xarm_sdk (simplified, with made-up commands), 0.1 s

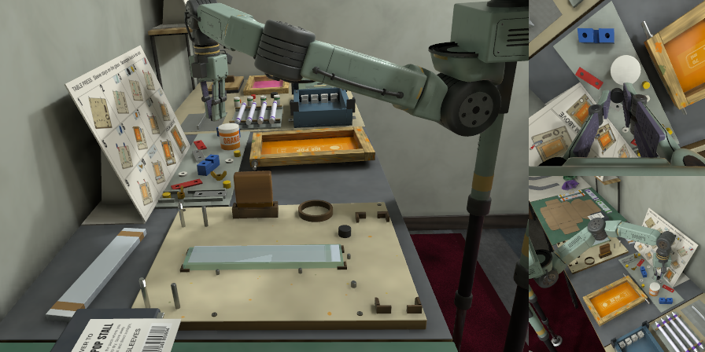R 768 -251 115, 1 0 -100, -86 51 -1, 20. Base. Camera 529 888 454, 9 -90 -42, -99 -7 -7
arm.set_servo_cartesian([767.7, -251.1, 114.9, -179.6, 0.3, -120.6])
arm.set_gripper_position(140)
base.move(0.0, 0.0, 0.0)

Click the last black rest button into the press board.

arm.set_servo_cartesian([742.4, -201.5, 120.9, -180.1, 0.0, -120.6])
arm.set_gripper_position(85)
base.move(0.0, 0.1, 0.0)
